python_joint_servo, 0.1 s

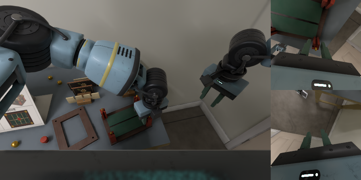R joints 119 57 -114 121 -84 79 -67, 373 -264 156, 0 1 -100, 78 62 0, 34. L joints 108 0 -116 98 -84 64 -60, 348 -54 58, 0 1 -100, 44 -90 0, 34. Torso joints 513. Base. Head 0 50. Camera 95 0 540, 64 0 -76, 0 -100 0
right.servo_j([2.068, 0.998, -1.981, 2.120, -1.463, 1.374, -1.173])
right.gripper.move(0.034)
left.servo_j([1.878, -0.008, -2.022, 1.703, -1.460, 1.111, -1.043])
left.gripper.move(0.034)
torso.move(0.513)
base.move(0.000, 0.000, 0.000)
head.move(0.000, 0.871)

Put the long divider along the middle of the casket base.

left.servo_j([1.907, 0.007, -1.995, 1.718, -1.433, 1.136, -1.051])
head.move(0.002, 0.870)
